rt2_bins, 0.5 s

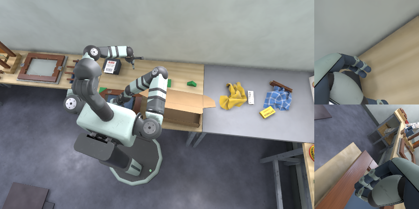R 220 127 126, -1 1 -100, -21 98 1, 0, tips 13 35 104, 20 42 105, 4 40 104, -9 35 50. L 572 134 156, -23 -11 -97, -81 -53 25, 54, tips 13 -6 104, 20 -73 106, 5 -72 105, -8 -33 56. Base. Camera -151 -365 1397, 35 16 -92, 32 -94 -4

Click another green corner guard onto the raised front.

0 128 127 128 128 128 128 255 128 128 128 128 128 128 128 128 128 128 128 128 154 98 102 147 87 105 84 128 128 128 128 128 128 128 128 128 128 128 128 128 128 128
